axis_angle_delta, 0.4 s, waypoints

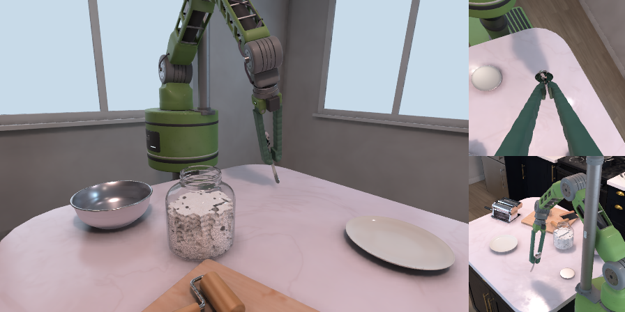R 38 566 119, -39 -18 -90, -88 38 30, 5. Camera 643 1084 324, -63 -73 -26, -76 65 2

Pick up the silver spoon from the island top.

position: 3.5 -0.4 0.3; rotation: -0.29 -0.42 -0.86 25.9; gripper: 0.0
